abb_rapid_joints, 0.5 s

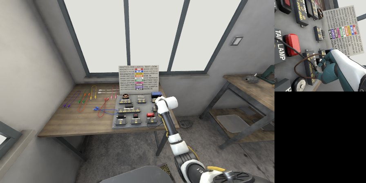R joints 15 16 99 9 -68 -30, 544 -348 60, 17 -42 -89, 92 39 -1, 9, tips 15 30 124, 15 63 125, 6 44 74, -10 40 66, -22 39 59. Torso joints 372. Base. Camera 92 -10 666, 74 -20 -64, -25 -97 2
MoveAbsJ [15.5,15.8,98.6,9.0,-68.4,-29.8], vmax, fine, tool0;
g_MoveTo 8.7;
Set_thumb [15.3,29.7,124.0];
Set_index [15.4,63.1,125.3];
Set_middle [6.3,43.7,74.2];
Set_ring [-9.6,40.3,65.8];
Set_little [-21.6,39.5,59.2];
Set_torso [372.1];
Set_base [0.0,0.0,0.0];

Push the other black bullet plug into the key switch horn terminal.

MoveAbsJ [15.1,15.4,97.3,8.7,-66.7,-30.0], vmax, fine, tool0;
g_MoveTo 8.8;
Set_thumb [14.9,30.0,123.8];
Set_index [14.6,63.2,125.2];
Set_middle [6.3,43.5,73.9];
Set_ring [-9.6,40.3,65.7];
Set_little [-21.4,39.5,59.3];
